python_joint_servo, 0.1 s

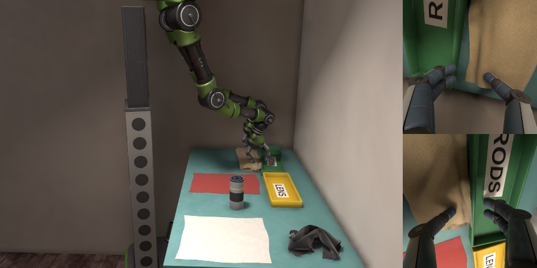R joints -19 16 59 15 -98 32, 502 -68 845, 22 -5 -97, 94 -25 23, 50, tips 0 -34 145, 12 33 147, -12 33 147. L joints -9 23 49 -3 -98 -5, 552 148 845, 22 -6 -97, -94 25 -23, 50, tips 0 34 146, 12 -33 147, -12 -33 147. Torso joints 812. Base. Camera -136 -1674 1491, 19 94 -28, 98 -20 -1
right.servo_j([-0.325, 0.281, 1.030, 0.255, -1.703, 0.563])
right.gripper.move(0.050)
right.move_thumb(0.000, -0.034, 0.145)
right.move_index(0.012, 0.033, 0.147)
right.move_middle(-0.012, 0.033, 0.147)
left.servo_j([-0.159, 0.399, 0.853, -0.046, -1.718, -0.093])
left.gripper.move(0.050)
left.move_thumb(0.000, 0.034, 0.146)
left.move_index(0.012, -0.033, 0.147)
left.move_middle(-0.012, -0.033, 0.147)
torso.move(0.812)
base.move(0.000, 0.000, 0.000)

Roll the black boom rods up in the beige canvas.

right.servo_j([-0.329, 0.275, 1.037, 0.256, -1.702, 0.567])
right.move_thumb(0.000, -0.035, 0.145)
left.servo_j([-0.159, 0.392, 0.862, -0.046, -1.719, -0.092])
